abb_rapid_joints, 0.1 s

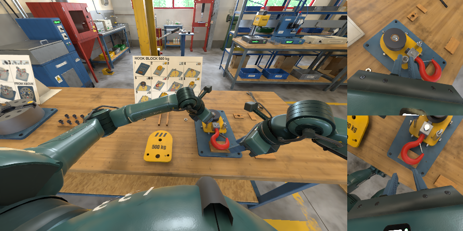R joints 64 55 -63 131 -105 83 16, 384 -139 980, 22 29 -93, 82 -57 2, 40. L joints 62 22 -67 99 -131 66 23, 529 -40 956, 45 -48 -75, -73 -68 -1, 17. Torso joints 405. Base. Head 14 43. Camera 110 20 1338, 71 18 -68, 25 -97 0
T_ROB_R: MoveAbsJ [64.3,54.7,-62.8,131.1,-104.5,83.2,16.4], vmax, fine, tool0;
T_ROB_R: g_MoveTo 39.9;
T_ROB_L: MoveAbsJ [61.7,21.8,-67.4,99.3,-130.8,66.0,23.2], vmax, fine, tool0;
T_ROB_L: g_MoveTo 16.7;
Set_torso [405.1];
Set_base [0.0,0.0,0.0];
Set_head [14.5,43.1];

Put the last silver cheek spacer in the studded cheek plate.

T_ROB_L: MoveAbsJ [61.5,21.9,-67.6,99.4,-131.3,65.9,23.5], vmax, fine, tool0;
T_ROB_L: g_MoveTo 13.1;
